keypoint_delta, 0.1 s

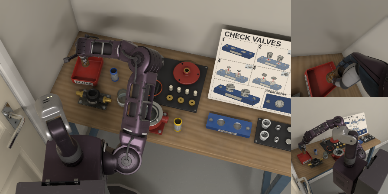R -307 1293 954, 0 100 -1, -34 1 94, 24, tips 13 20 104, 18 57 105, 3 57 105, -11 50 102, -23 52 92. Base. Camera 1425, -4 86 51, 100 4 0

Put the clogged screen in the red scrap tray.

R497522515493500515507499488t501517495i499490497m500493498r500500500l500500500
